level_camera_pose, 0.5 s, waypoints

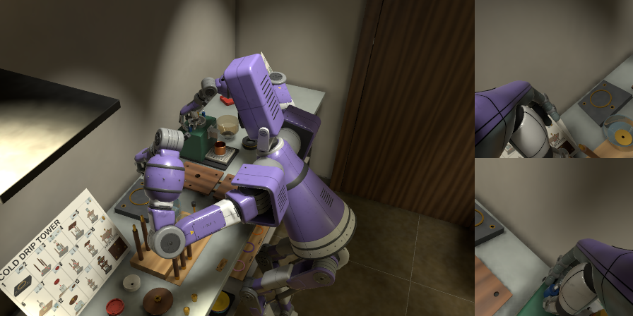R -209 1123 1585, 6 99 -11, -99 8 15, 17, tips 15 31 125, 24 62 126, 6 64 125, -10 43 57. L -274 929 1039, 0 100 0, 85 0 -53, 43, tips 15 -18 124, 24 -75 126, 6 -76 125, -10 -40 66. Base. Camera 1313, 0 64 77, 100 -1 0
R448781646506599489401508515017t500500500i500500500m500500500r500500500 L432732510500600500585500447043t500500500i500500500m500500500r500500500 B500500500

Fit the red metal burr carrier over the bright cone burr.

R448776646506599489401508515021t500498500i500502500m500501501r500498508 L432732510500600500585500447042t500499500i500501500
